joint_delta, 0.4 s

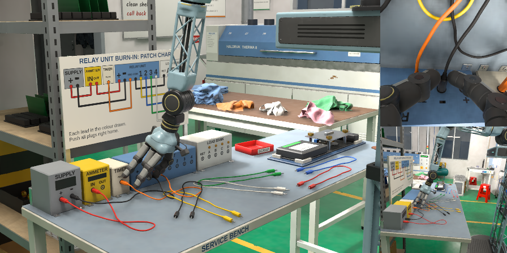R joints -13 77 2 93 -11 -12 -77, 755 198 57, 34 16 -93, -20 98 9, 9, tips 0 -16 175, 30 99 175, 0 15 178, -30 100 175. Torso joints 848. Base. Camera -630 1091 571, 78 -59 -21, -61 -79 -1

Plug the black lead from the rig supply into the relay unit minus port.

R495474497535502490503504t500497500i500506496m500501499r500510494 B500500500
